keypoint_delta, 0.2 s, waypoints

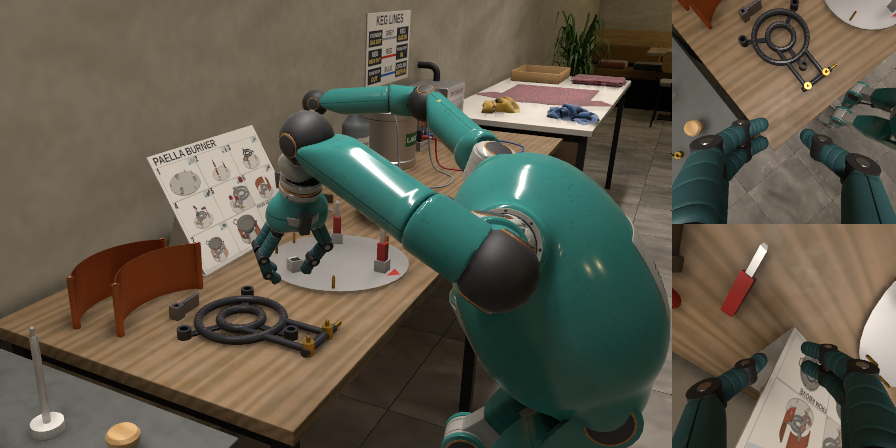R -97 545 1789, -20 98 -8, 41 1 -91, 36, tips 0 -27 146, 12 26 147, -12 26 147. L -64 414 932, -12 94 33, 94 0 35, 34, tips 0 26 146, 12 -25 146, -12 -25 147. Base. Camera 650, 0 34 94, 100 -1 0

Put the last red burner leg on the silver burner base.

R505506517501498507478498509t500500500i500500500m500500500 L500500500504500502496500499t500500500i500500500m500500500 B500500500
